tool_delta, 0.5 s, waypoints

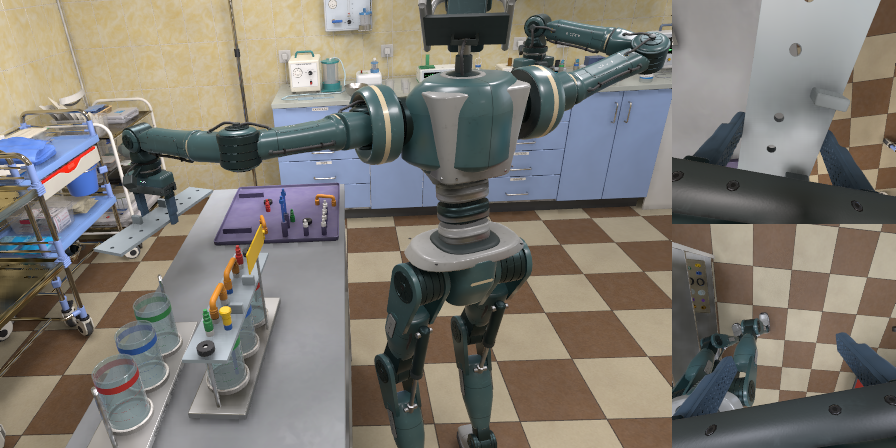R 573 392 1531, 0 100 0, 95 0 30, 110. L -478 539 1125, 0 100 1, -93 0 37, 79. Base. Camera 731, -3 46 89, 100 5 0

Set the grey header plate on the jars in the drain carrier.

R499499499500500500500 L502499499500500500491 B433528644
